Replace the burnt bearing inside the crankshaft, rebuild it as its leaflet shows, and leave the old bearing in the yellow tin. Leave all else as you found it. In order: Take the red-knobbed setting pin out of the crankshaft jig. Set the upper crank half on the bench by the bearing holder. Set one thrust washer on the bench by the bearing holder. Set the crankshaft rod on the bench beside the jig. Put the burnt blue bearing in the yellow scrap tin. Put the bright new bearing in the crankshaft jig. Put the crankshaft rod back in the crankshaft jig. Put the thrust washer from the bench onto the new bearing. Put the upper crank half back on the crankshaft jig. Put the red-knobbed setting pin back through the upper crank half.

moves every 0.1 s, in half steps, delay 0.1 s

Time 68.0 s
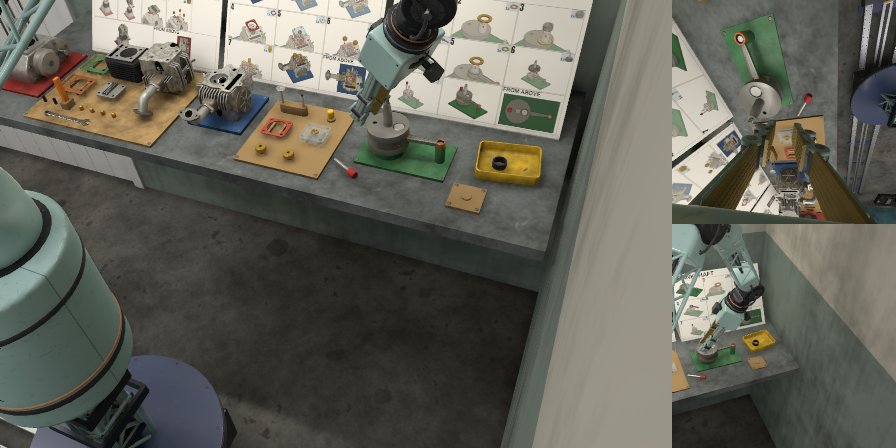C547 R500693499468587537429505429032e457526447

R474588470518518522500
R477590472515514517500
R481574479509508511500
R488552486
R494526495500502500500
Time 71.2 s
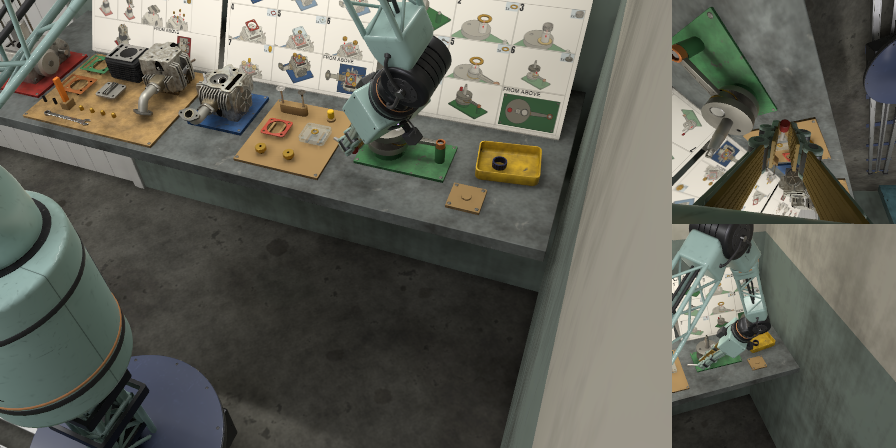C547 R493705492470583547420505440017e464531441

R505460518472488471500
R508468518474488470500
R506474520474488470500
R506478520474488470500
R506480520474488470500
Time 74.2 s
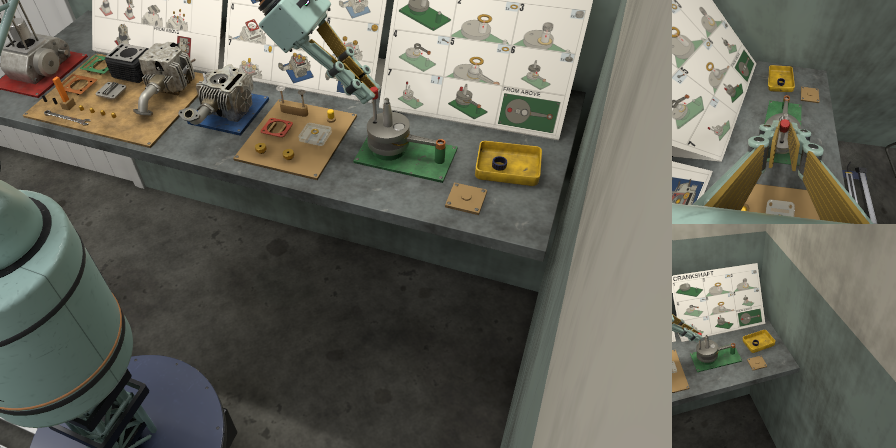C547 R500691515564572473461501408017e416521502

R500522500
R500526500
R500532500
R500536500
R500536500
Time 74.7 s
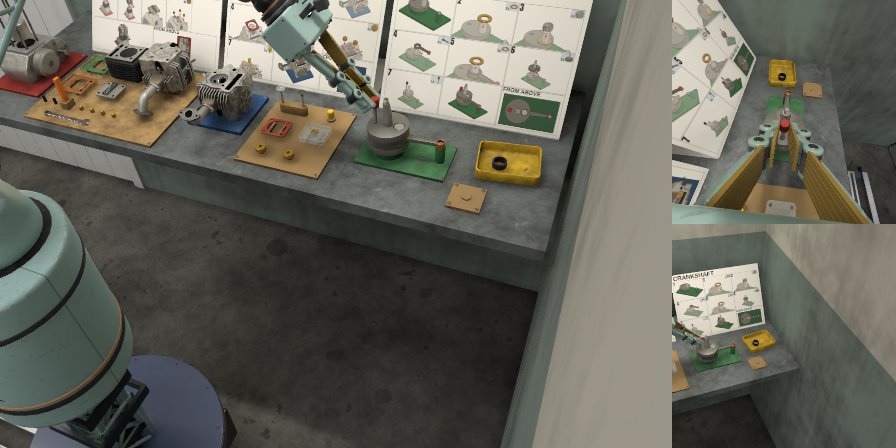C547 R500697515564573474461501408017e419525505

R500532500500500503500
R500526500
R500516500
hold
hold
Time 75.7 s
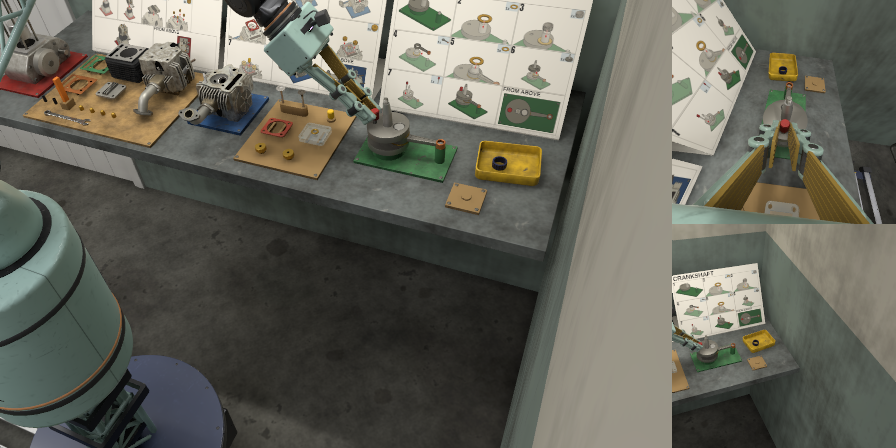C547 R500704515564572474461500408017e422531509

hold
hold
hold
hold
hold
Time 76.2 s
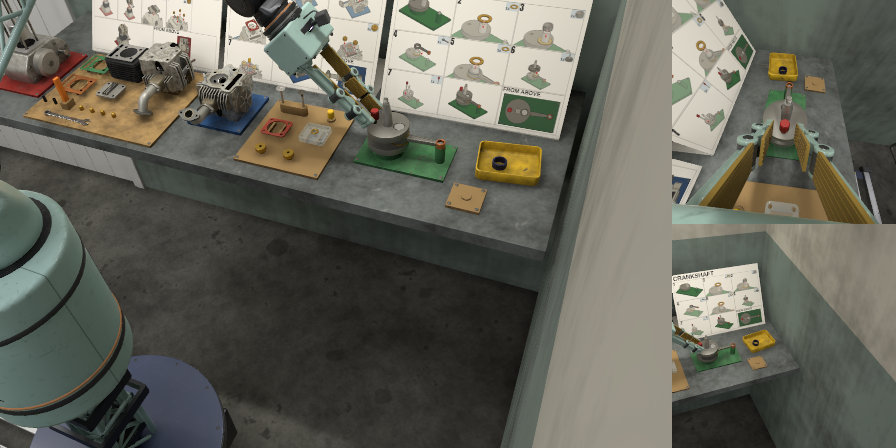C547 R500704515564572474461500408044e422531509

hold
R500484500501500501500
R499462499
R494430495502500504500
R490410493503500506500
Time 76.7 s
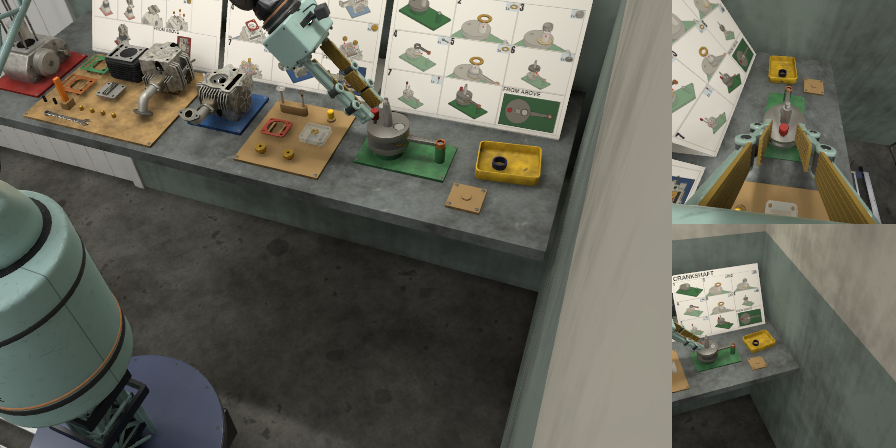C547 R500699515563573474462501408044e421528507

R477400484505502510500
R464404474506502517500
R447426463506500522500
R436450454509500525500
R439480459508502521500
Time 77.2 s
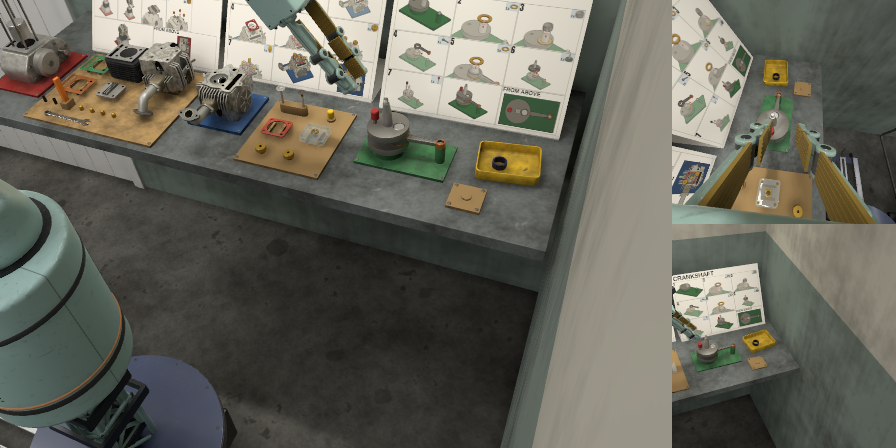C547 R489676508553583480462501407044e405503482

R455500469505502515500
R475510482
R491506492
hold
hold
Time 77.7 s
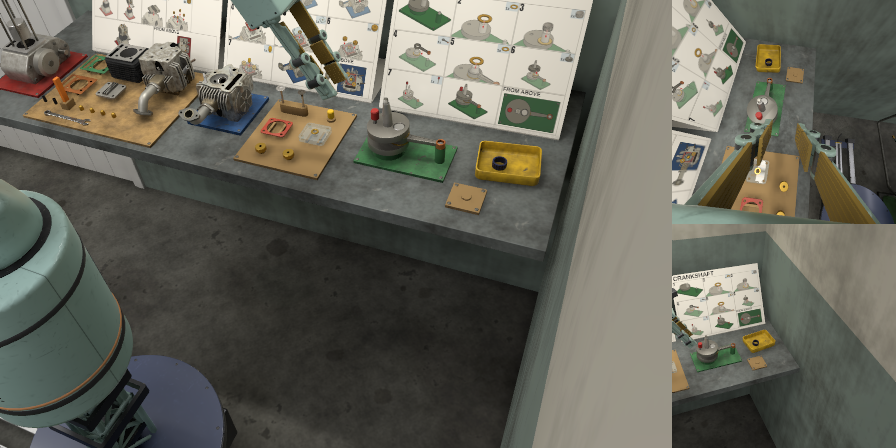C547 R483676504547586482462501408044e403500478

hold
hold
hold
hold
hold
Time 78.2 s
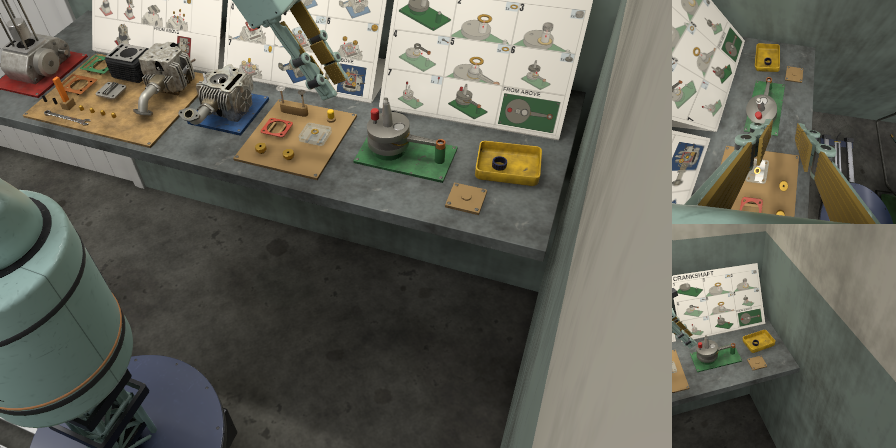C547 R483676504547586481461501408044e403500478

hold
hold
hold
hold
hold
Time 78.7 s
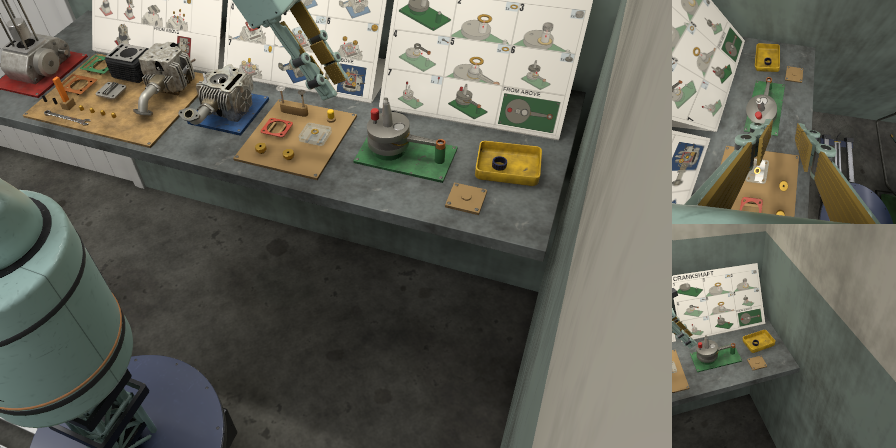C547 R483676504547586481461501408044e403500478

done
